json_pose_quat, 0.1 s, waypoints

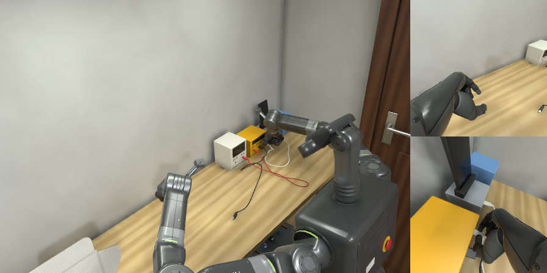R 650 -459 31, 33 23 -92, -3 -97 -26, 0, tips 16 36 105, 18 58 108, 6 45 63, -10 42 56, -22 42 51. L 490 226 232, 8 -38 -92, -100 1 -8, 14, tips 15 -26 125, 15 -68 126, 6 -43 74, -10 -40 66, -21 -39 60. Base. Camera -258 757 1012, 64 -57 -52, -70 -71 -7
{"right": {"position": [0.650, -0.459, 0.031], "rotation": [0.125, -0.978, 0.034, -0.163], "gripper": 0.000, "thumb": [0.016, 0.036, 0.105], "index": [0.018, 0.058, 0.108], "middle": [0.006, 0.045, 0.063], "ring": [-0.010, 0.042, 0.056], "little": [-0.022, 0.042, 0.051]}, "left": {"position": [0.490, 0.226, 0.232], "rotation": [0.107, 0.686, -0.701, 0.164], "gripper": 0.014, "thumb": [0.015, -0.026, 0.125], "index": [0.015, -0.068, 0.126], "middle": [0.006, -0.043, 0.074], "ring": [-0.010, -0.040, 0.066], "little": [-0.021, -0.039, 0.060]}, "base": [0.000, 0.000, 0.000]}

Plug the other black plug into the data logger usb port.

{"right": {"position": [0.655, -0.457, 0.031], "rotation": [0.098, -0.975, 0.011, -0.199], "gripper": 0.001, "thumb": [0.020, 0.052, 0.096], "index": [0.021, 0.042, 0.098], "middle": [0.006, 0.045, 0.064], "ring": [-0.010, 0.042, 0.057], "little": [-0.021, 0.041, 0.052]}, "left": {"position": [0.490, 0.227, 0.231], "thumb": [0.015, -0.027, 0.124], "middle": [0.006, -0.044, 0.074], "little": [-0.021, -0.040, 0.059]}}
